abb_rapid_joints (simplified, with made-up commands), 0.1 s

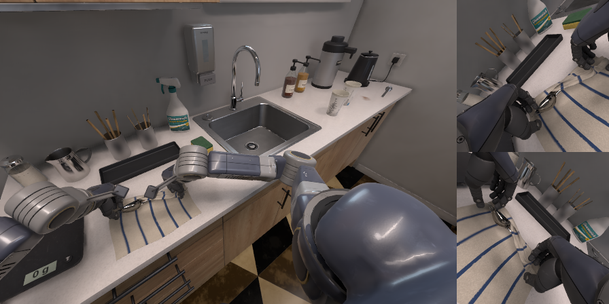R joints 41 67 -81 111 43 -83 50, 487 -96 26, 0 0 -100, 97 22 0, 23, tips 15 27 124, 21 67 126, 4 64 125, -13 68 122, -28 69 110. L joints 36 72 -79 104 48 -80 48, 514 81 41, -1 0 -100, -97 26 1, 22, tips 15 -29 124, 22 -65 126, 4 -67 125, -13 -66 122, -28 -70 109. Torso joints 553. Base. Camera 104 -47 512, 62 -42 -66, -56 -83 0
T_ROB_R: MoveAbsJ [40.7,67.3,-80.6,110.8,42.5,-82.6,50.3], v10, fine, tool0;
T_ROB_R: g_MoveTo 23.4;
T_ROB_R: Set_thumb [15.2,27.2,124.3];
T_ROB_R: Set_index [20.9,66.8,126.0];
T_ROB_R: Set_middle [3.6,64.4,125.3];
T_ROB_R: Set_ring [-12.9,67.6,122.2];
T_ROB_R: Set_little [-28.4,68.9,110.0];
T_ROB_L: MoveAbsJ [36.1,72.5,-79.0,104.1,47.7,-79.8,48.3], v10, fine, tool0;
T_ROB_L: g_MoveTo 21.7;
T_ROB_L: Set_thumb [14.9,-29.0,124.5];
T_ROB_L: Set_index [21.9,-64.8,125.8];
T_ROB_L: Set_middle [4.0,-66.5,125.3];
T_ROB_L: Set_ring [-12.7,-65.6,121.9];
T_ROB_L: Set_little [-28.1,-69.6,109.4];
Set_torso [553.2];
Set_base [0.0,0.0,0.0];

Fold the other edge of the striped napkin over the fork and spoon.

T_ROB_R: MoveAbsJ [40.8,67.3,-80.5,111.3,42.6,-83.1,50.5], v20, fine, tool0;
T_ROB_R: g_MoveTo 31.8;
T_ROB_R: Set_thumb [15.3,23.1,124.2];
T_ROB_R: Set_index [21.1,69.6,125.1];
T_ROB_R: Set_middle [4.5,70.0,125.7];
T_ROB_R: Set_ring [-12.6,70.1,121.7];
T_ROB_R: Set_little [-28.0,71.5,109.6];
T_ROB_L: MoveAbsJ [36.3,72.5,-78.8,104.7,47.8,-80.3,48.6], v30, fine, tool0;
T_ROB_L: g_MoveTo 30.9;
T_ROB_L: Set_thumb [14.9,-24.2,124.8];
T_ROB_L: Set_index [20.7,-69.3,125.2];
T_ROB_L: Set_middle [3.9,-69.8,124.9];
T_ROB_L: Set_ring [-12.7,-70.2,121.9];
T_ROB_L: Set_little [-27.7,-72.2,109.0];
Set_base [0.1,-0.1,0.0];
